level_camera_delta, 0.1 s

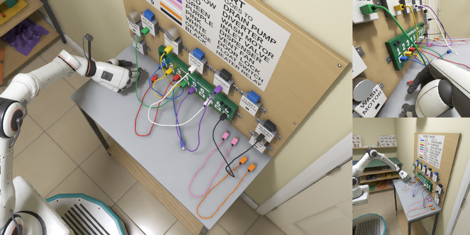R -193 1317 770, 40 71 58, 81 3 -59, 15, tips 21 41 176, 25 92 178, 6 62 105, -14 57 94, -30 55 84. Base. Camera 1368, -1 92 38, 100 1 0

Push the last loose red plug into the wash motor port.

R535505475500496500501t500500501i498501500m501500500r500501500l500501499 B500500500
